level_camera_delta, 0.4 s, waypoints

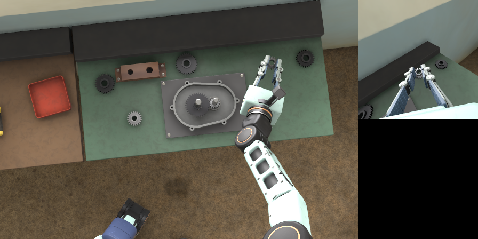R 245 1323 259, 28 55 79, 95 0 -33, 20. Camera 1427, -1 100 8, 100 1 0

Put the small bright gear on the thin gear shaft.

R376456411500459501480
